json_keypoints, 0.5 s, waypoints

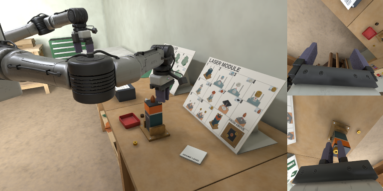R 440 -575 179, 0 0 -100, -100 0 0, 16. L 441 -81 330, 0 0 -100, 0 -100 0, 94. Base. Camera -127 -963 495, 69 60 -40, 63 -77 -6
{"right": {"points": [439.7, -575.2, 299.2, 458.0, -575.1, 179.2, 422.0, -575.2, 179.2]}, "left": {"points": [441.2, -80.7, 450.5, 441.2, -137.7, 330.5, 441.2, -23.7, 330.4]}, "base": [0.0, 0.0, 0.000]}

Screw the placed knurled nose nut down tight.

{"right": {"points": [429.7, -570.3, 299.2, 448.3, -588.5, 179.2, 411.5, -552.8, 179.1]}, "left": {"points": [441.2, -80.4, 450.4, 441.3, -137.4, 330.4, 441.2, -23.4, 330.4]}, "base": [0.0, 0.1, 0.000]}
